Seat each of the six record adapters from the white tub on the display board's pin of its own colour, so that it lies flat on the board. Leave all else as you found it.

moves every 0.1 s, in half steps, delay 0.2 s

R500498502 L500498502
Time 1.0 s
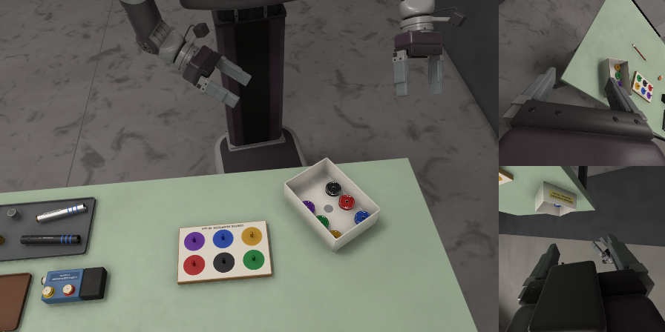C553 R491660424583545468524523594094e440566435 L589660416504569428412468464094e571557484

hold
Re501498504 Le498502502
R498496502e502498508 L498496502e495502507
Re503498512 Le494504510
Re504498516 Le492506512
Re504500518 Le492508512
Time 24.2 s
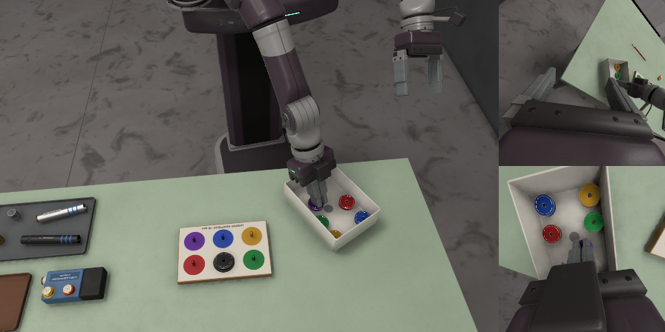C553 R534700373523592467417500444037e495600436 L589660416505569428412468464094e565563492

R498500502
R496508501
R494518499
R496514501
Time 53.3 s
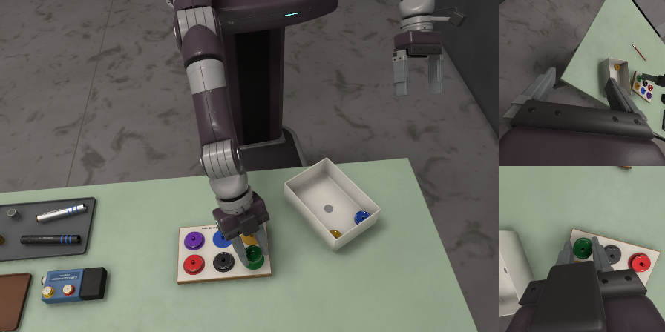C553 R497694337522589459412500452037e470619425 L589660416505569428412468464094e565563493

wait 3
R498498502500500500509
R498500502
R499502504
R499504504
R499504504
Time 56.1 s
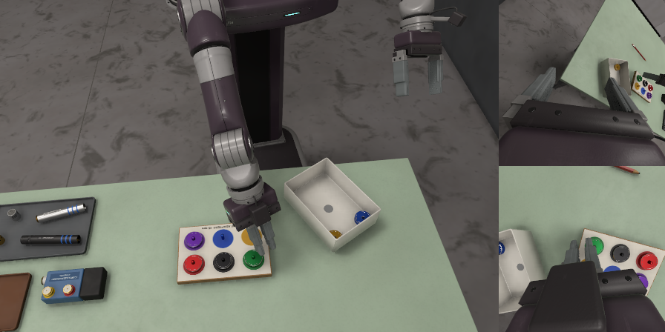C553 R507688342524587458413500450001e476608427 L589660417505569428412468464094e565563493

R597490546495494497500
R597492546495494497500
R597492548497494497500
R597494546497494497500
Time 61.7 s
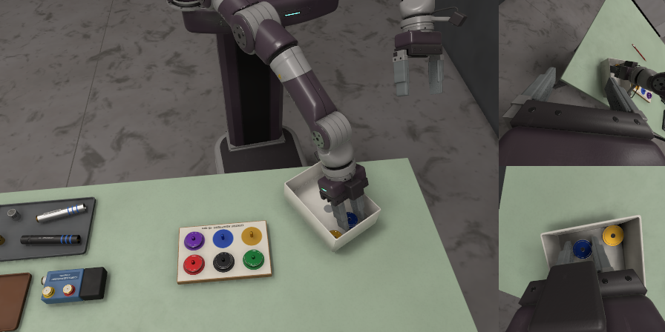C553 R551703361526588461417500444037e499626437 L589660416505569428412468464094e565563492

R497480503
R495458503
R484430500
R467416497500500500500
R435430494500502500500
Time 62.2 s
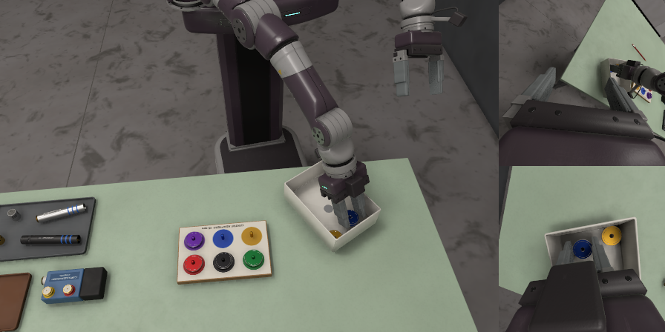C553 R551697362526588461417500444037e499616437 L589660416504569428412468464094e565563493

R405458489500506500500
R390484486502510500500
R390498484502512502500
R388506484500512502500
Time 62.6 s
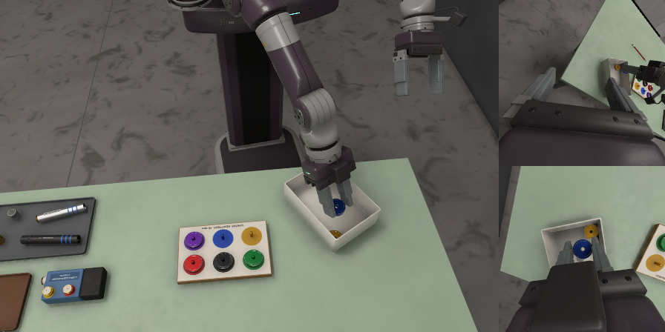C553 R536685359526588460416500446037e490599435 L589660417504569428412468464094e565563492

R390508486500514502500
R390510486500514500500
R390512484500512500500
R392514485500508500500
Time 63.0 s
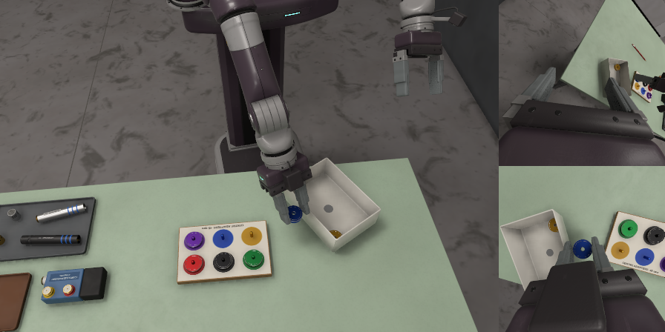C553 R513687355522588458411500454037e479595432 L589660416504569428412468464094e565563492

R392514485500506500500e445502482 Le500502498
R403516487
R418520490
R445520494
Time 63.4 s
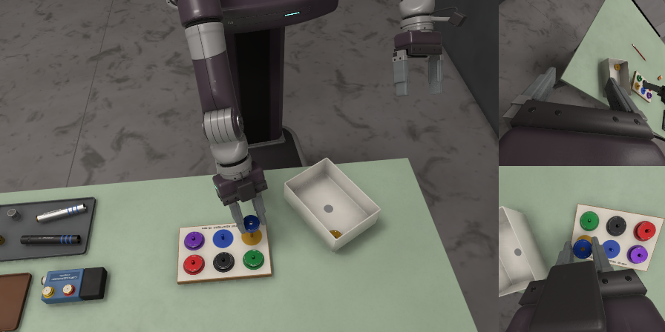C553 R490690351520588457409500459037e467596429 L589660416504569428412468464094e565563493

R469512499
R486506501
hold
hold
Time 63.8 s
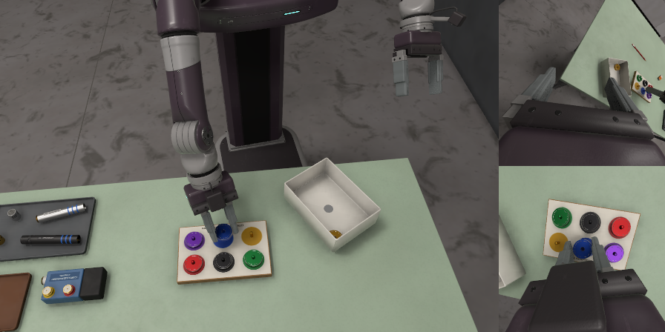C553 R479694350519588457409500459037e462599428 L589660416505569428412468464094e565563493

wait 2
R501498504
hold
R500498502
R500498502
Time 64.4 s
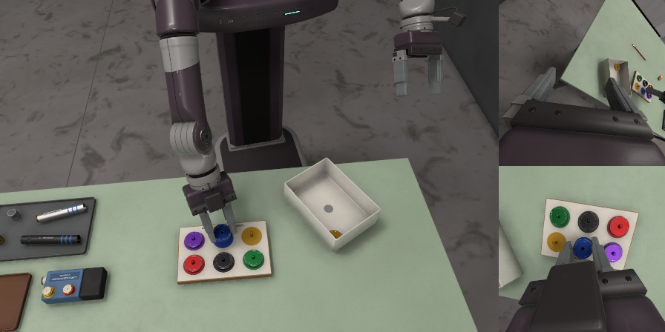C553 R479694350519588457409500459037e462598428 L589660416505569428412468464094e565563493

R500498502
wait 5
R498498502500500500509
R498500502
R497502503
R497504503
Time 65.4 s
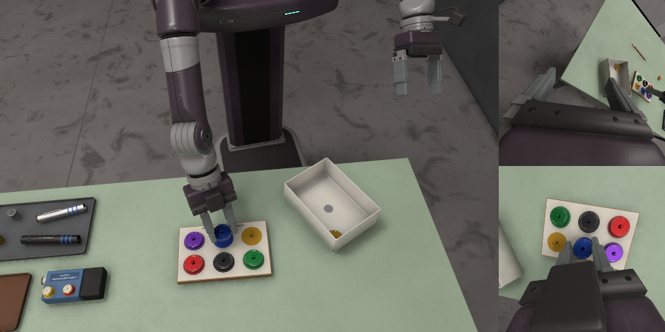C553 R479694350519588457409500459037e462599428 L589660416505569428412468464094e565563493

R499504504
R501502504
R500504502
R498508502
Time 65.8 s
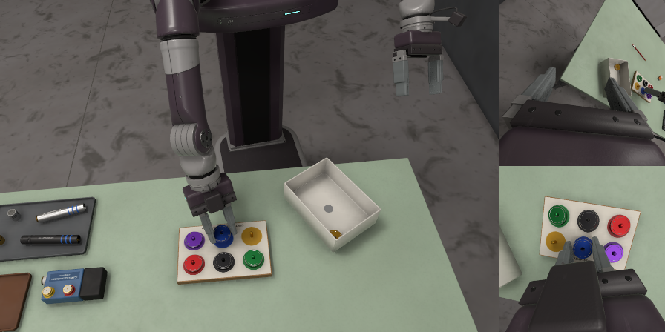C553 R479695350519588457409500460038e462599428 L589660416505569428412468464094e565563493

R499510504
R499510504
R499510504
R499510504
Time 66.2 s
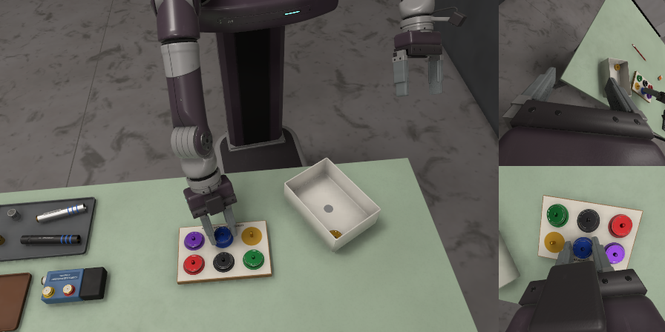C553 R479698350519588457409500459038e462601427 L589660416505569428412468464094e565563493

R499510504
hold
hold
hold
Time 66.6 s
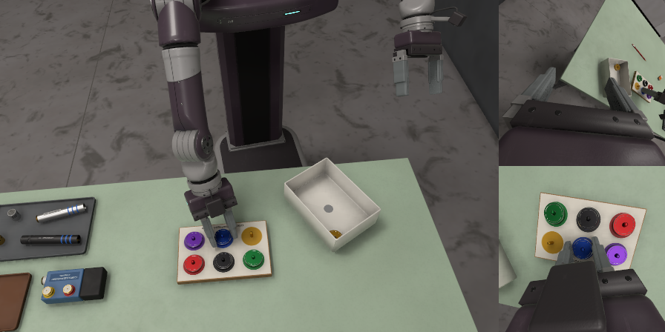C553 R479700350519588457409500459038e462603427 L589660416505569428412468464094e565563493

R499498504500500500510
R499498504500500500508
hold
hold
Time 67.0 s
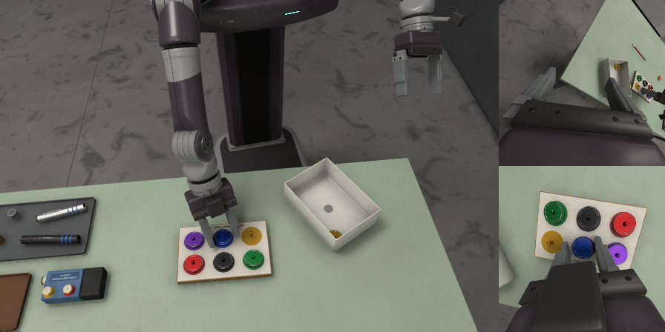C553 R479700350519588457409500459045e462603427 L589660416505569428412468464094e565563493

R500490500
R500476500
R513458503
R536442504500498500500
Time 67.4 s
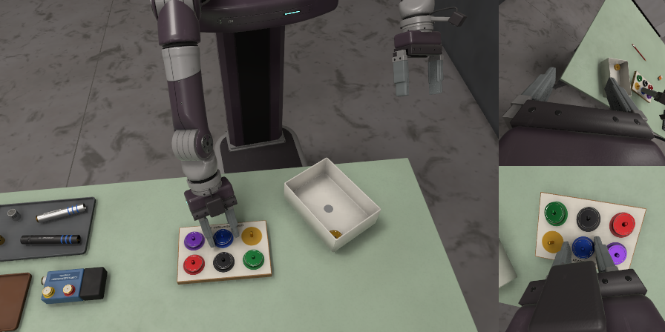C553 R479698350519588457409500459046e462601427 L589660416505569428412468464094e565563493

R562444504498494498460
R585464505496492499460
R596484507496490499460
R602488506495488497500
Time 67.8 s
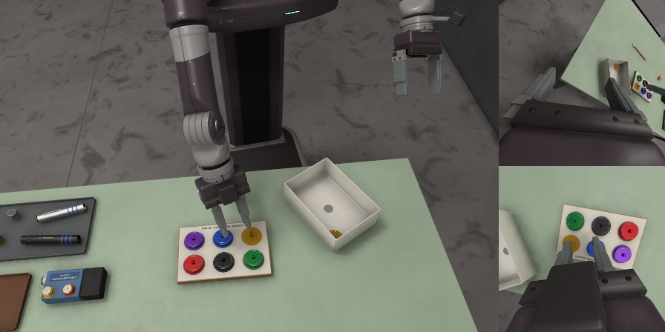C553 R492688351521587456410500456009e469594430 L589660417505569428412469464094e565563493

R602490506495488497500
R602492508495490497500
R602492508495490497500
R600492506495490495500
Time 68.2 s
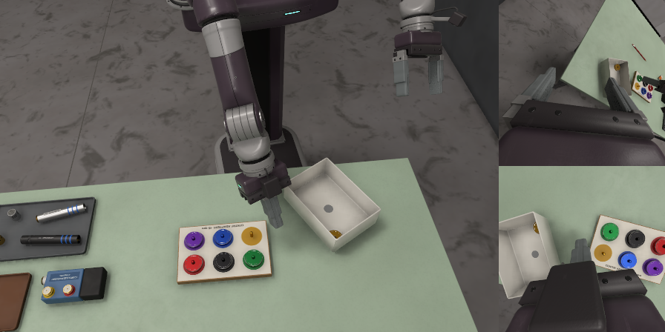C553 R514686352526586455414499449000e480596431 L589660416505569428412469464094e565563493

R594494505497492497500
R583498504
R562502504498498498500
R540502503
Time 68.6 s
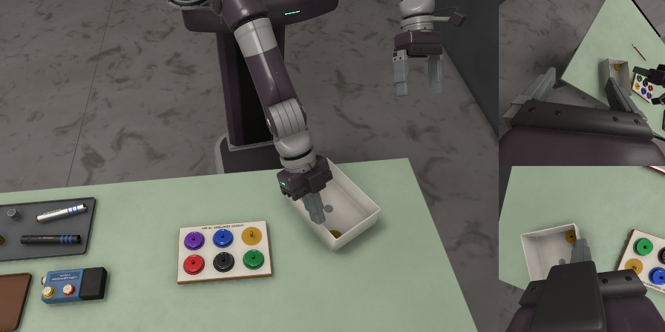C553 R534685353529584455417500445000e490603433 L589660416505569428412468464094e565563493

R519500502
R505498503
hold
hold
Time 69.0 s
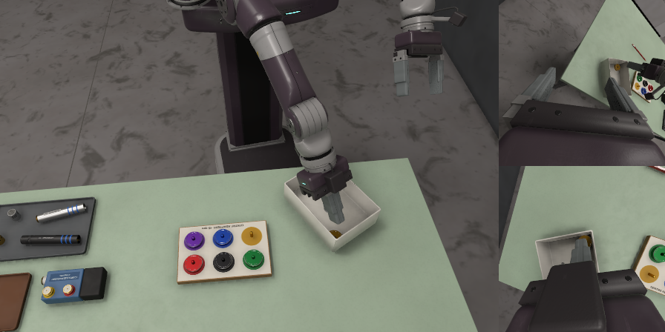C553 R540686353530584455417500444000e493606434 L589660416505569428412468464094e565563493

hold
hold
hold
R496498501
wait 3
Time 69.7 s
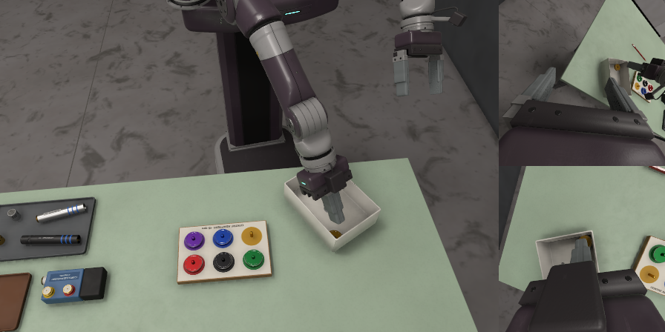C553 R540686353530584455417500444000e492606434 L589660416505569428412468464094e565563493

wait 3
R500510500
R501524496
R503544493
R503558493
R500552498
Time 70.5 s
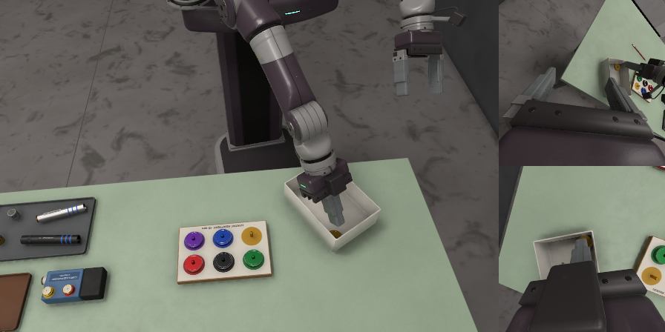C553 R541689352530584455417500444000e493613433 L589660417505569428412468464094e565563493

R498532500
R498518502
R499512504
R504504516
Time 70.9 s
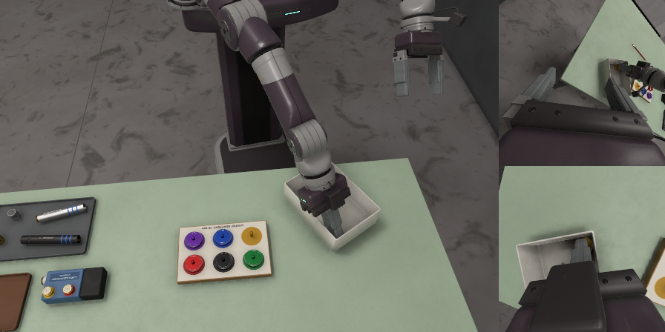C553 R541699351530584455417500444000e493623433 L589660416505569428412468464094e565563493

R509502529
R511502539
R511502541
R507502529
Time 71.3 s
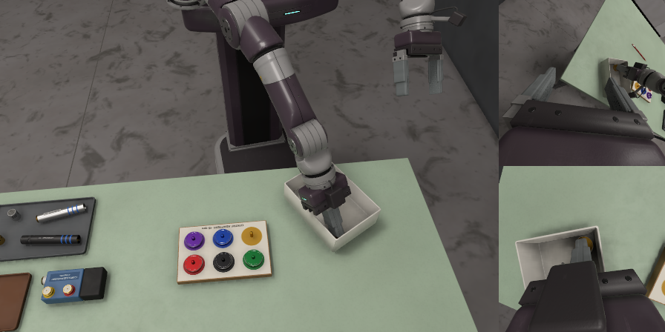C553 R543700355530583454417500444000e495617434 L589660416505569428412468464094e565563493

hold
hold
hold
R500498498510500506500
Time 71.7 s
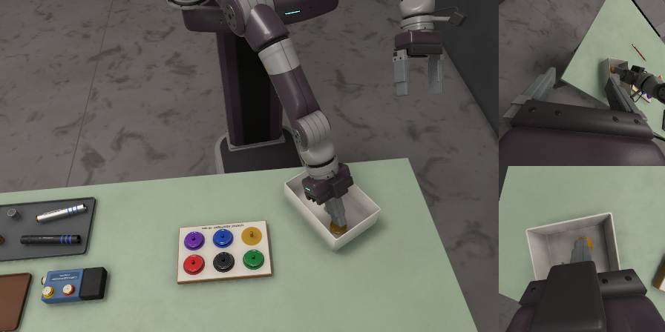C553 R544700359530583454417500444000e496614435 L589660417505569428412468464094e565563492

R499494496517500511540
R497492497512500508540
R496494501504500501540
R498498502500500500540
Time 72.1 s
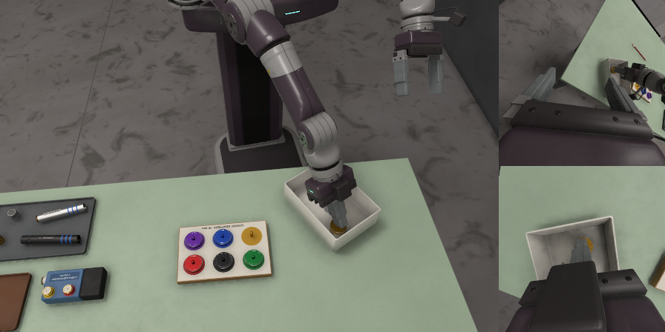C553 R544700358526588461417500444000e496620435 L589660416505569428412468464094e565563493

R498496502500500500535
hold
R498498500
R498510498
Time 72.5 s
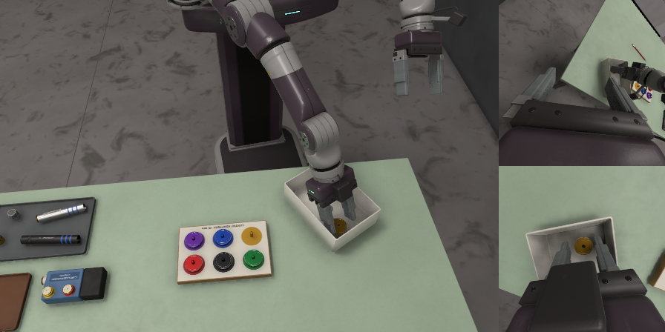C553 R544699359526589462417500444048e496620435 L589660417505569428412468464094e565563493

R499518496
R498514498
hold
hold
